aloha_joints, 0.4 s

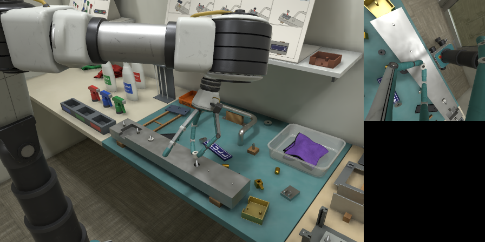R joints 84 61 -106 116 96 -83 -65, 383 -298 118, -37 2 -93, -43 88 19, 99, tips 0 -12 200, 120 69 177, -16 9 202. Torso joints 453. Base. Camera -151 -769 672, 61 59 -52, 66 -75 -8
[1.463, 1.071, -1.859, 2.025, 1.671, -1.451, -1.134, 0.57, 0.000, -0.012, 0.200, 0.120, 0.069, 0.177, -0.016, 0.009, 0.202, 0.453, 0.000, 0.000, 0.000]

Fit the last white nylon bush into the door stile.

[1.453, 1.115, -1.843, 2.028, 1.682, -1.406, -1.197, 0.48, 0.000, -0.005, 0.198, 0.119, 0.068, 0.177, -0.008, -0.001, 0.198, 0.453, 0.000, 0.000, 0.000]
